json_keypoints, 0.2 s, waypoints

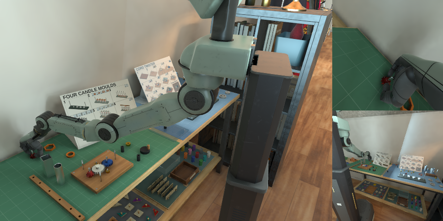R 889 31 8, 0 0 -100, 100 -1 0, 13, tips 22 34 129, 23 79 131, 8 52 90, -13 48 80. Base. Camera -70 723 821, 30 -83 -47, -93 -35 3
{"arm": {"points": [888.7, 31.5, 127.5, 872.5, 31.4, 7.5, 905.4, 30.9, 7.6], "thumb": [22.3, 33.6, 128.7], "index": [23.1, 79.1, 130.7], "middle": [7.8, 52.3, 89.7], "ring": [-13.3, 48.5, 79.6]}, "base": [0.0, 0.0, 0.000]}

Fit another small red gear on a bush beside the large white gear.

{"arm": {"points": [888.2, 31.4, 127.7, 872.8, 31.5, 7.6, 905.0, 31.0, 7.8], "thumb": [22.3, 34.6, 128.7], "index": [23.1, 77.6, 130.7], "middle": [8.2, 52.0, 89.7], "ring": [-13.3, 48.6, 79.7]}, "base": [0.1, 0.0, 0.000]}
